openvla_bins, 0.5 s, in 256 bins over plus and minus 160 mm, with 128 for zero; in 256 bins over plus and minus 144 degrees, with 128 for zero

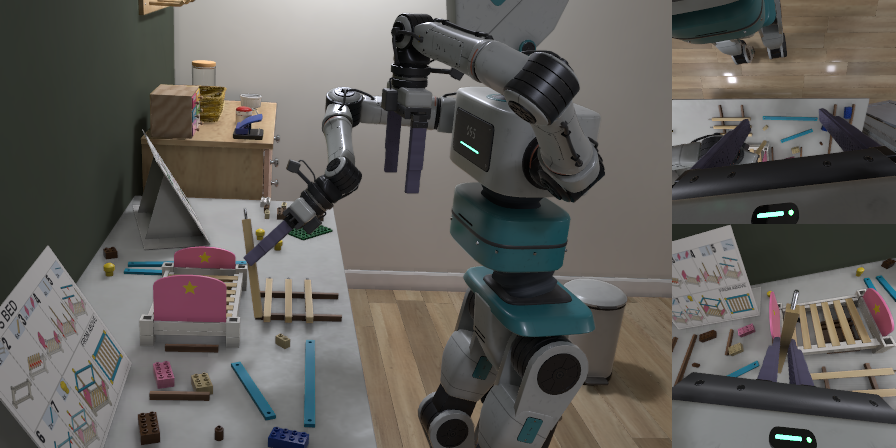R -176 71 1537, -74 67 9, 7 -5 100, 15. L 120 -89 1350, -6 94 33, 20 33 -92, 128. Base. Camera 772, 6 -94 -33

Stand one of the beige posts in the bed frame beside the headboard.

107 124 100 140 121 134 0 128 128 128 128 128 128 255 128 128 128
